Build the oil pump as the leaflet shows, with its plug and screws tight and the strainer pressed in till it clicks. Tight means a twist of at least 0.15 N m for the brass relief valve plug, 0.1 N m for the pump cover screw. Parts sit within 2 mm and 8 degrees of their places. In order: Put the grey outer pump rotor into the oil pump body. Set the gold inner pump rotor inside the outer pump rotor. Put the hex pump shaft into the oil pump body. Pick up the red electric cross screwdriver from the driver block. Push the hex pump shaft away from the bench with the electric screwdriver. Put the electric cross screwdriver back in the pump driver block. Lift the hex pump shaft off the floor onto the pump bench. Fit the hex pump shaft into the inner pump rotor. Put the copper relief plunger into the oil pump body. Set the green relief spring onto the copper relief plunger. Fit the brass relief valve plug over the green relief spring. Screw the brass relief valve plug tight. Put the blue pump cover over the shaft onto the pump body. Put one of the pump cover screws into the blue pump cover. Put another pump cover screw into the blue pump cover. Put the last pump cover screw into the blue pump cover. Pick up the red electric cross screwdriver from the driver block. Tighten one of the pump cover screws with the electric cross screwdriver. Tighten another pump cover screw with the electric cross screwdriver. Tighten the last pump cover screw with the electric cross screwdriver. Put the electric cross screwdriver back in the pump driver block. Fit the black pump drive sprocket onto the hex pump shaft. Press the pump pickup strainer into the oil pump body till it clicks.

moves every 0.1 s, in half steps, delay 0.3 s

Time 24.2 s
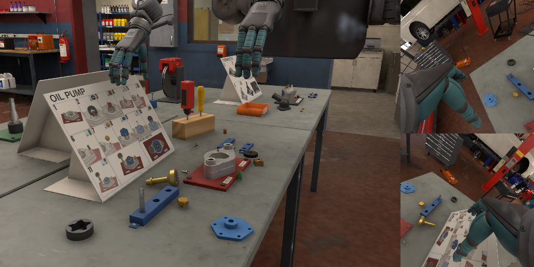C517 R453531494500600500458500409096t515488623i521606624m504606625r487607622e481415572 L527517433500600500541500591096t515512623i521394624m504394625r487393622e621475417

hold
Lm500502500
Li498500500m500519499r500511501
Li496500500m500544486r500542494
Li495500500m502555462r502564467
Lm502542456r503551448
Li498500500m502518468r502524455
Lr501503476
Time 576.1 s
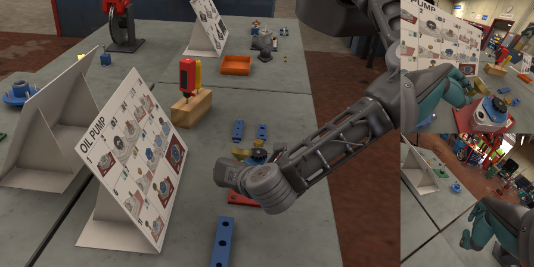C532 R480574639500600500402500482013t517527607i517567608m506543574r490541566e566572690 L525643433529555578594500466010t516467624i524441625m506442626r490457556e602570413

L513496505513484497500e542518506
L513494505515482498500e545522509
L513494505515482500500e547526512
L515496506515482500500t501482494m500510495r500499500e545520511
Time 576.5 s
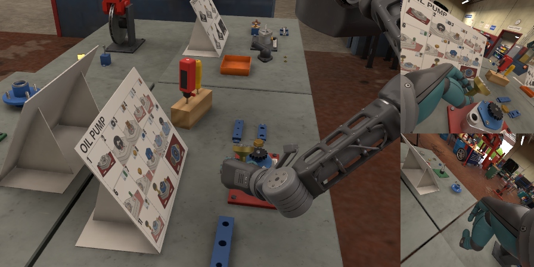C532 R480574639500600500402500482013t517527607i517567608m506543574r490541566e566572690 L526642434520548585597500477010t516467624i524441625m506442626r490457556e609570413

L513496505515482500500e544520513
L513494505515480498500e548522516
L519492507521474499500e564532526
L528492511526466502500e584546542
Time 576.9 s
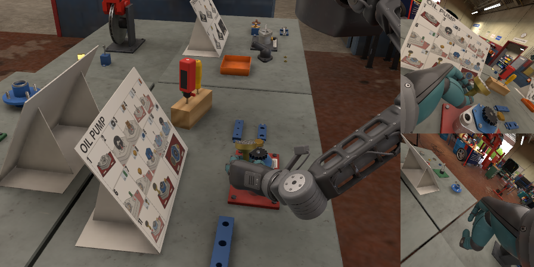C532 R480574639500600500402500482013t517527607i517567608m506543574r490541566e566572690 L529640436509538592600500490010t516467624i524441625m506442626r490457556e618574415

L533492515532460504500e600560562
L534492513532460506500e598566578
L529498509527464507500e579566582
L517508506517476504500e544552563
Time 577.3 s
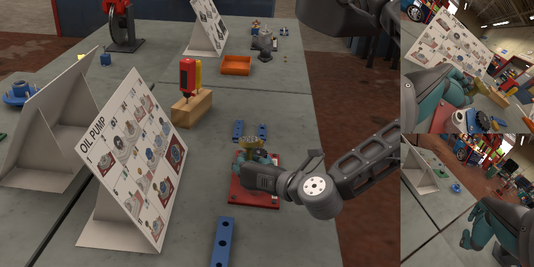C532 R479574638500600500402500482013t517527607i517567608m506543574r490541566e566572690 L532638437495528596600500505010t516467624i524441625m507442625r490456556e630581420

L507518504508490502500e515538539
L498516500e499526520
L498514500e497522514
L500508500e497516512
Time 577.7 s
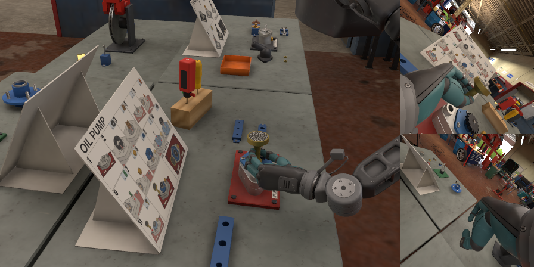C532 R480574639500600500402500482013t517527607i517567608m506543574r490541566e566572690 L537637439469508595595500531010t516467624i524441625m507442625r490456556e646593434

Le499512512
L500502500
hold
hold
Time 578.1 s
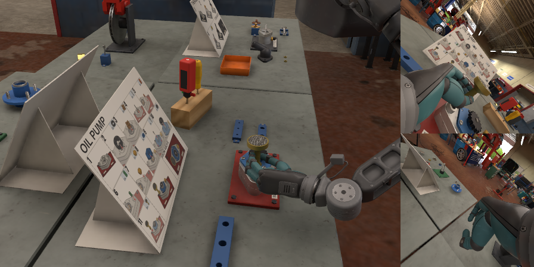C532 R480574639500600500402500482013t517527607i517567608m506543574r490541566e566572690 L537640439467506594594500533010t516467624i524441625m507442625r490456556e646597438

hold
hold
L500504498500500502500
L501508496497500505500e497518514
L503510497497500505500e497524520
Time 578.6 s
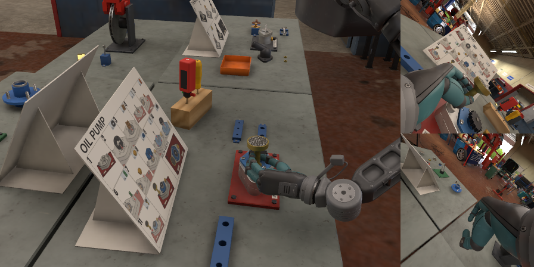C532 R480574639500600500402500482013t517527607i517567608m506543574r490541566e566572690 L537641440467506594594500533010t516467624i524441625m507442625r490456556e646598439

L503508497499500506500e497522520
L502508499e496518516
L500510498500500502500e494518515
L500510500e494516515
